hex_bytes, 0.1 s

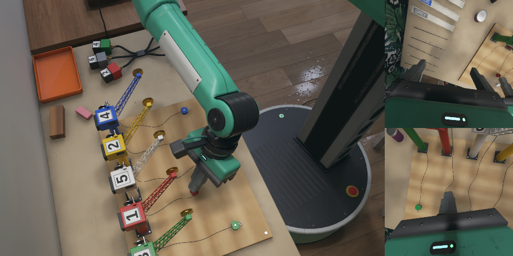R -5 701 270, -32 91 -27, -62 2 78, 0. L 72 607 23, 0 100 0, -55 0 84, 110. Camera 759, -1 86 51, 100 2 0

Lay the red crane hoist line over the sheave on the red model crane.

84D81E7147B27C98C4FFF800800800800800800000
